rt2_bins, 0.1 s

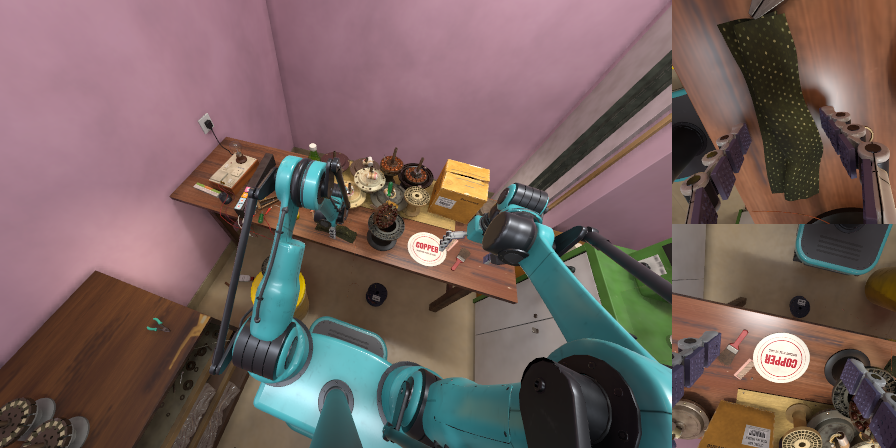R 437 -248 296, 0 0 -100, 0 100 0, 116. L 560 196 21, 0 0 -100, 100 -7 0, 74. Camera 41 22 918, 51 17 -84, 32 -95 0

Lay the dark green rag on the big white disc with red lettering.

0 128 128 128 128 128 128 0 128 128 128 128 128 128 181
